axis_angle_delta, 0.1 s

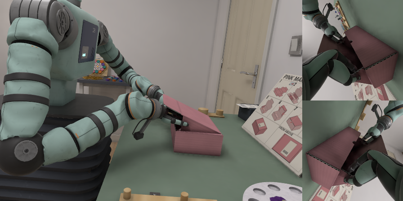R 440 -87 897, 94 -2 -34, 5 100 8, 1, tips 10 19 105, 17 32 101, 4 34 103. L 445 92 897, 94 -2 -34, -1 100 -8, 0, tips 11 -23 104, 17 -33 102, 4 -35 101. Base. Camera 324 -799 1117, 0 98 -21, 100 1 8

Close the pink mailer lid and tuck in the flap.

right position: 0.0 0.0 -0.1; rotation: 0.24 0.90 0.38 0.2; gripper: 0.3; thumb: 0.1 0.0 -0.1; index: 0.0 0.4 0.0; middle: 0.0 0.2 0.0
left position: 0.0 -0.1 0.0; rotation: -0.32 0.83 -0.45 0.2; thumb: 0.1 -2.4 -0.9; index: -0.2 1.2 -0.8; middle: 0.0 0.0 -0.1
base: 0.0 0.0 0.0
